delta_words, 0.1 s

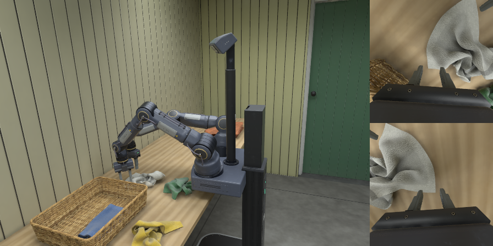R -378 750 1618, 4 100 -3, -84 5 54, 43. L -390 751 1438, 5 100 2, 94 -5 35, 44. Base. Camera 1612, -1 28 96, 100 5 0

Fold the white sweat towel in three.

R down 2 L right 1 down 2 tipaway 0 B500500500
